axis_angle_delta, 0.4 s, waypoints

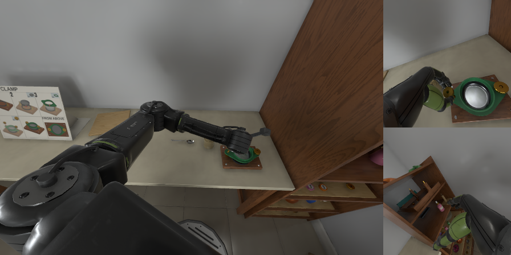R 208 -456 430, 80 47 -37, 53 -85 6, 96, tips 15 -12 123, 21 106 124, 4 106 125, -13 107 122, -28 104 102. L 491 51 110, 17 -18 -97, -75 -66 0, 24, tips 15 -28 124, 23 -65 125, 5 -68 125, -10 -43 56, -22 -42 51. Base. Head 29 47. Camera 90 37 620, 59 33 -73, 49 -87 0

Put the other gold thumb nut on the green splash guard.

right position: 0.0 0.0 0.0; rotation: -0.68 -0.73 -0.04 0.1; thumb: 0.0 0.0 0.0
left position: 0.0 -0.1 -1.6; rotation: 0.97 -0.26 0.00 1.2; gripper: 0.9; thumb: 0.1 -1.8 -0.5; index: -0.2 0.7 -0.2; middle: 0.0 1.1 -0.4; ring: 0.0 0.0 0.0; little: 0.0 0.0 0.0
base: 0.0 0.0 0.0
